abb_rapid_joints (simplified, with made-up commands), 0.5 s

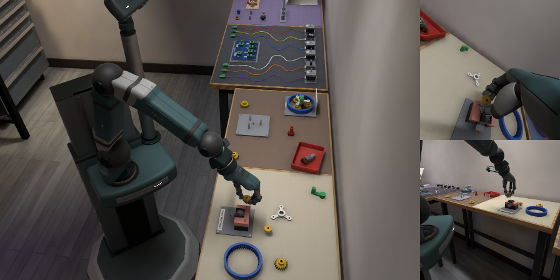R joints -34 5 115 23 0, 470 297 94, 0 0 -100, 83 56 0, 18, tips 15 28 125, 25 60 126, 6 61 125. Torso joints 490. Base. Camera 1146 -165 1117, -65 33 -68, 50 87 -5
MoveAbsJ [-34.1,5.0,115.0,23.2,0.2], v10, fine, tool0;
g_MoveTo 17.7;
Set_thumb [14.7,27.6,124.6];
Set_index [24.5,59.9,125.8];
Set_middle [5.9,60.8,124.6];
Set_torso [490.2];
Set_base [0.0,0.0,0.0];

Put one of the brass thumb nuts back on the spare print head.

MoveAbsJ [-33.7,5.7,115.6,21.8,0.0], v20, fine, tool0;
g_MoveTo 3.1;
Set_thumb [16.0,37.7,122.3];
Set_index [23.1,53.4,123.7];
Set_middle [6.1,57.9,123.6];
